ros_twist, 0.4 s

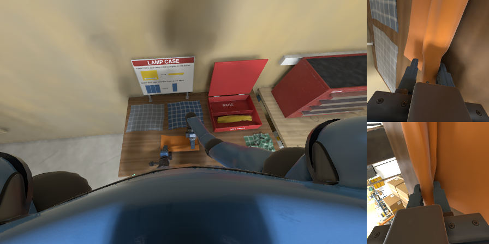R 339 -100 30, -71 0 -71, 71 0 -71, 24. L 333 97 31, 71 0 -71, -71 0 -71, 38. Base. Head -6 63. Camera 94 -6 919, 45 -5 -89, -10 -99 0

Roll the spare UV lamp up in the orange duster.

right_twist: {linear: {x: 0.000, y: 0.000, z: 0.000}, angular: {x: 0.00, y: 0.00, z: 0.00}}
right_gripper: {position: 0.016}
left_twist: {linear: {x: 0.001, y: 0.000, z: 0.002}, angular: {x: 0.00, y: 0.00, z: 0.00}}
left_gripper: {position: 0.023}
cmd_vel: {linear: {x: 0.000, y: 0.000}, angular: {z: 0.000}}
head: {pan: 0.00, tilt: 0.00}
